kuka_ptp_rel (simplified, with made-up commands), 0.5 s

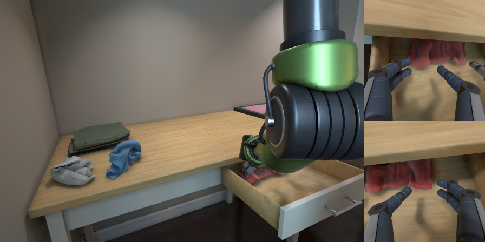R joints 9 -31 99 59 -56 37, 358 -172 783, 62 0 -79, 0 -100 0, 52, tips 0 -35 146, 12 34 147, -12 34 147. L joints -28 -25 91 77 -35 43, 357 7 783, 59 -28 -76, -17 -96 22, 52, tips 0 35 146, 12 -34 147, -12 -34 147. Torso joints 721. Base. Camera -201 533 1184, 90 -36 -26, -38 -92 -5

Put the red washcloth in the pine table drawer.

R: PTP_REL {A1 0.00, A2 0.16, A3 0.11, A4 -0.25, A5 -0.42, A6 0.68}
R: GRIP(52.0)
L: PTP_REL {A1 0.15, A2 -0.10, A3 0.44, A4 -1.18, A5 -0.32, A6 1.34}
L: GRIP(51.8)
